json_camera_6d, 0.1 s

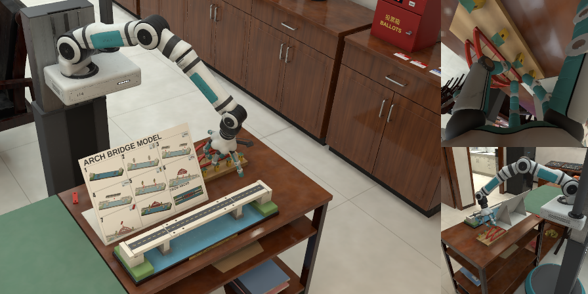R -14 42 2043, -25 59 76, -80 31 -51, 31, tips 0 -24 146, 112 -36 129, 14 19 147, -14 19 147, -112 -36 130. Base. Camera 1310, 5 -81 -58
{"arm": {"position": [-0.014, 0.042, 2.043], "rotation": [0.538, 0.742, -0.399, -0.804, 0.310, -0.508], "gripper": 0.031, "thumb": [0.000, -0.024, 0.146], "index": [0.112, -0.036, 0.129], "middle": [0.014, 0.019, 0.147], "ring": [-0.014, 0.019, 0.147], "little": [-0.112, -0.036, 0.130]}, "base": [0.000, 0.000, 0.000]}

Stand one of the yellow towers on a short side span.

{"arm": {"position": [-0.015, 0.058, 2.054], "rotation": [0.538, 0.742, -0.399, -0.804, 0.310, -0.508], "gripper": 0.032, "thumb": [0.000, -0.024, 0.146], "index": [0.113, -0.036, 0.129], "middle": [0.014, 0.020, 0.147], "ring": [-0.014, 0.020, 0.147], "little": [-0.113, -0.036, 0.129]}, "base": [0.000, 0.000, 0.000]}
